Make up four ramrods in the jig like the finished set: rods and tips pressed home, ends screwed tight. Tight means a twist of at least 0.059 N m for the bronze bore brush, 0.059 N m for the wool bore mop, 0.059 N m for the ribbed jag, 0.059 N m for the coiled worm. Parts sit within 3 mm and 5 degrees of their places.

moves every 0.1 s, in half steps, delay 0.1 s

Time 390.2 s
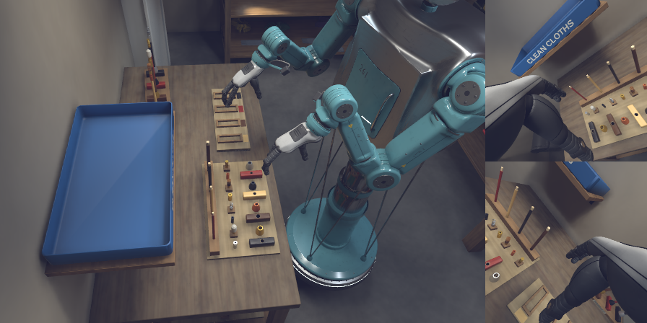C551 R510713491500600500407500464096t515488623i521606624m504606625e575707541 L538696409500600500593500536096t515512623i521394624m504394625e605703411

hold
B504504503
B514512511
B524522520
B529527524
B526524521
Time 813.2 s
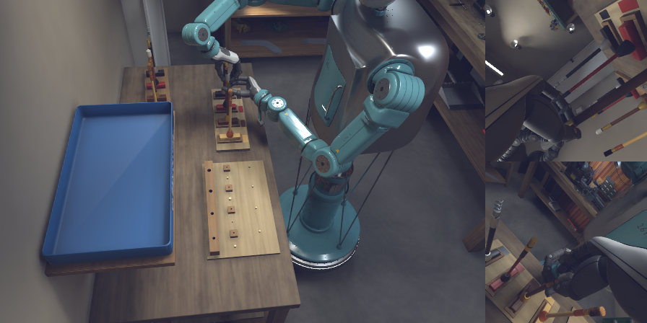C551 R496714522500600500597500525014t515532624i524560625m506561626e517652563 L496726526401500516484511402005t512480626i520461613m505459613e579724435

Ri500495500m500500499
Ri500495500
Rt500504499i500499499m500497499
Rt501509498i499498498m500495498
R500500500500506500500
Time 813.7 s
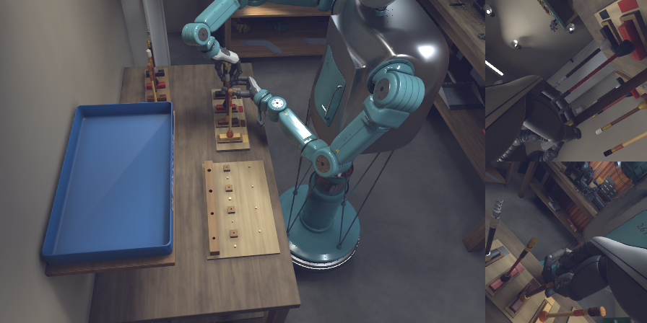C551 R496714522500600500597500524012t515531624i524555626m506561625e517652563 L496726526401500516484511402005t512480626i520461613m505459613e579724435

R500500500500542500500t501508498i499497499
R500500500500584500500t500509498i499496499m500495498e511504555
R501500503500606500500m499494498
R501500503500612500500t501510497i499495498m499493498e528496592
R502500501500614500500t501511496m499492497
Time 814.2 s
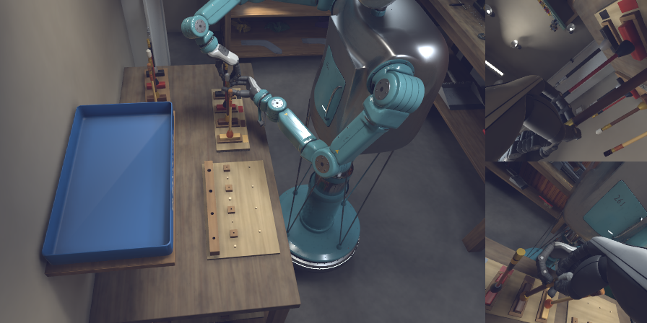C551 R496715522500600501597500474009t515534624i524555625m507561625e519653573 L496726526401500516484511402005t512480626i520461613m505460613e579724435

R500498500499614502500t501511496i499495498
R499498502497614501500i499495498m500491496e553486596
R499500502497612501500t501511497
R500500500500602500500e545468561
R500500500500590500500e534454539
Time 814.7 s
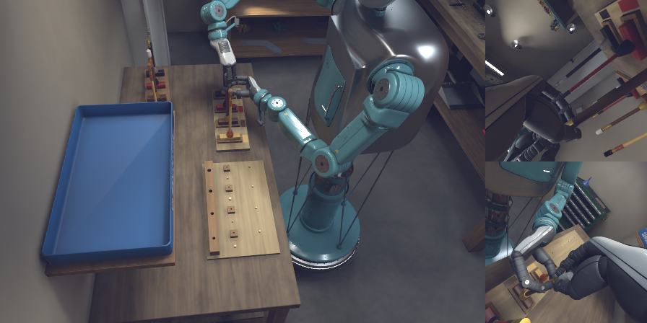C551 R496715522500600501526501404008t515535624i524555625m506561626e531650597 L496726527401500516484511402005t512480626i520461613m505459613e579724435

R500500500499580502500
R499500502499570502500
R501500503499562502500e512464504
R502500501500558500500e510494512
R503500499500560500500e504528513
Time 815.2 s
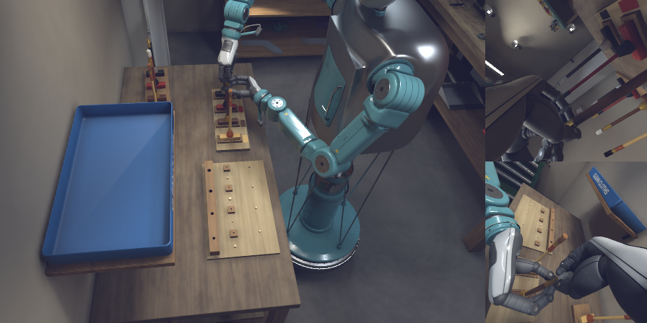C551 R497715522500600501457501410008t515535624i524555625m506561626e537638602 L496726527401500516484511402005t512480626i520461613m505459613e579724435

R500502500500572500500e500554509
R497500501499584502500e490562497
R497500501499594502500
R498500499499604502500
R498500499502612501500
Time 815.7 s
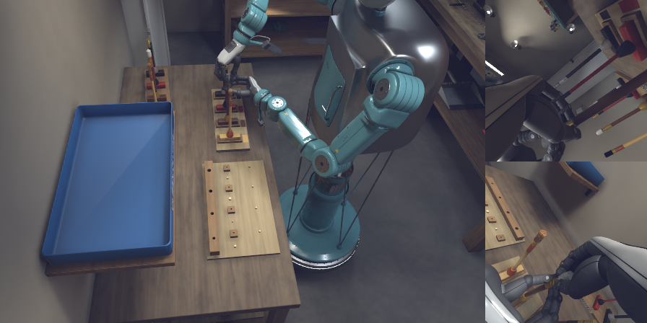C551 R497715522501600500405501467008t516535624i524555625m506561626e532650598 L496726527401500516484511402005t512480626i520461613m505459613e579724435

R498500499502614501500e439504402
R497500501502614501500e447500397
R499500502502614501500e457488402
R501502503502612501500e467464396
R499500502502612501500e479442404
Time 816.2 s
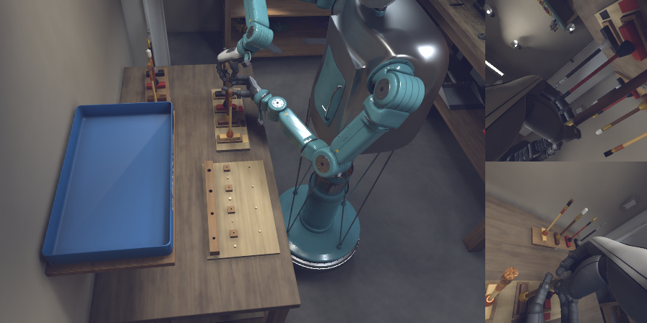C551 R496715521501600499418501557008t516535624i524555625m506560625e521650578 L496726527401500516484511402005t512480626i520461613m505459613e579724435

R499498502502584501500e489454428
R500498500502540501500
R501500503
Rt499511496i499496499
hold
